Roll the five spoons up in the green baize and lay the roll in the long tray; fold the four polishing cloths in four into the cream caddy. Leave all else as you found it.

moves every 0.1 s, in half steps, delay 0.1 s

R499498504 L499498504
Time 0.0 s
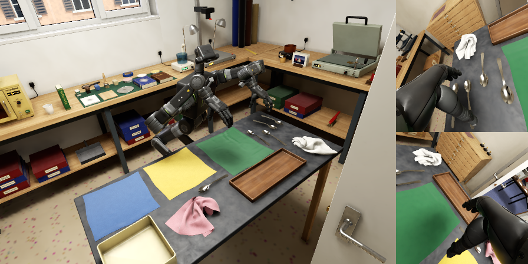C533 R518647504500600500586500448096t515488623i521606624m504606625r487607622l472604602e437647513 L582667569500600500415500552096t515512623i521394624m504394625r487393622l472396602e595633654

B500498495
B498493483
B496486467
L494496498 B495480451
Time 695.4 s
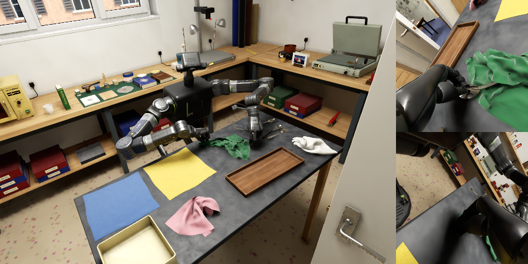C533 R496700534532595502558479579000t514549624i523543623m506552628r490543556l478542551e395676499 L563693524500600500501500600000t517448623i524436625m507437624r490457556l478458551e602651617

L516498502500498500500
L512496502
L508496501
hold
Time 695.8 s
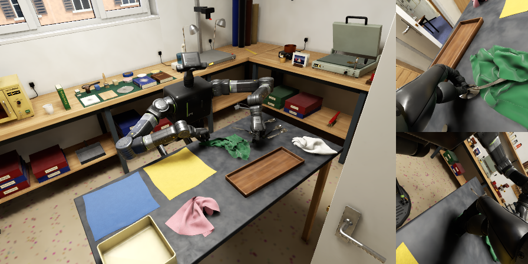C533 R496700534532595502558479579000t514549624i523543623m506552628r490543556l478542551e395676499 L567693524500600500500500600000t517448623i524436625m507437624r490457556l478458551e602652619

L500498500
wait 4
L497498501
hold
hold
hold
L500498500
L504498500
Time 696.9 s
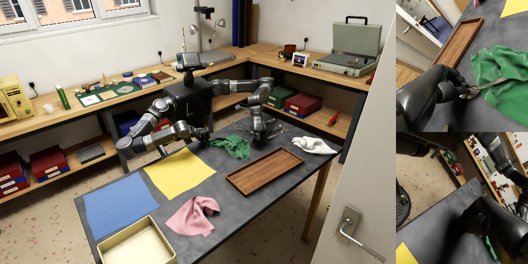C533 R496700534532595502558479579000t514549624i523543623m506552628r490543556l478542551e395676499 L567693524500600500500500600000t517448623i524436625m507437624r490457556l478458551e602652619

L510496502500498500500
L515496501
L518496503500498500500
L521498501500498500500
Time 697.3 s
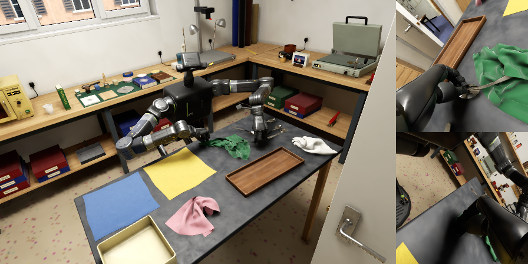C533 R496700534532595502558479579000t514549624i523543623m506552628r490543556l478542551e395676499 L569693524500600500499500600000t517448623i524436625m507437624r490457556l478458551e602652619

L523496502
L523496502500498500500
L519496501500496500500
L517496500
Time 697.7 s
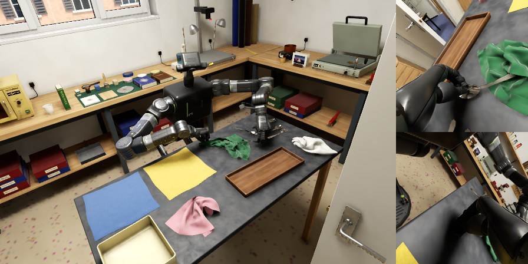C533 R496700534532595502558479579000t514549624i523543623m506552628r490543556l478542551e395676499 L574692524500600500497500600000t517448623i524436625m507437624r490457556l478458551e603652621

L513496500
L508498501
hold
hold
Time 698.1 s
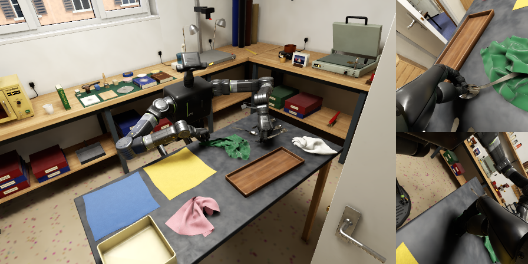C533 R496700534532595502558479579000t514549624i523543623m506552628r490543556l478542551e395676499 L576692524500600500496500600000t517448623i524436625m507437624r490457556l478458551e603652621

hold
L502496501
L504496501
L510496502500498500500
L513498500
L519498501500498500500e501494509
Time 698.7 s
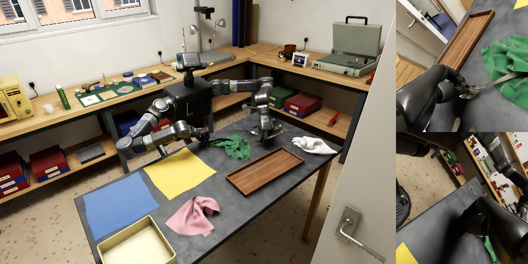C533 R496700534532595502558479579000t514549624i523543623m506552628r490543556l478542551e395676499 L577692524500600500496500600000t517448623i524436625m507437624r490457556l478458551e603652622

L521496501500498500500
L523494502500496500500
L521498501
L521498501
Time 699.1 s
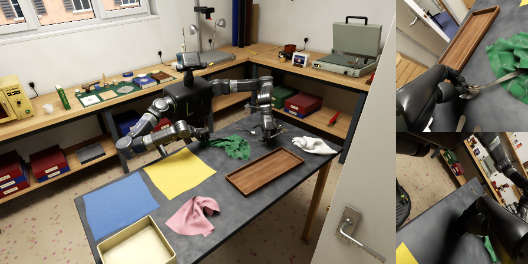C533 R496700534532595502558479579000t514549624i523543623m506552628r490543556l478542551e395675499 L581692524500600500494500600000t517448623i524436625m507437624r490457556l478458551e603652623

L519498501500498500500
L512498502
R497510501 L506498500
L502496501
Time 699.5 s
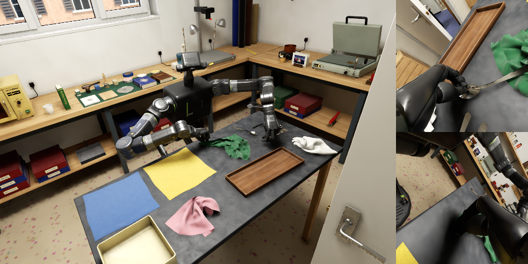C533 R496700534532595502558479579000t514549624i523543623m506552628r490543556l478542551e395675499 L585692524500600500493499600000t517448623i524436625m507437624r490457556l478458551e603652624

hold
hold
hold
L504498501
L510498502500498500500
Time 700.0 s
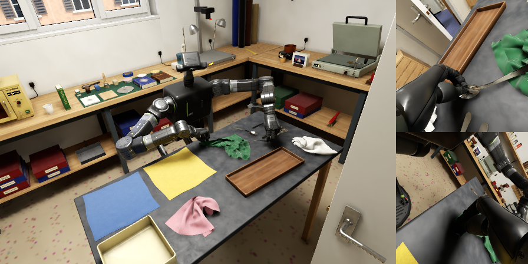C533 R496700534532595502558479579000t514549624i523543623m506552628r490543556l478542551e395675499 L586692524500600500493500600000t517448623i524436625m507437624r490457556l478458551e603652624

L521496501
L531494503500496500500
L540494507500492500500
L549494512498488499500
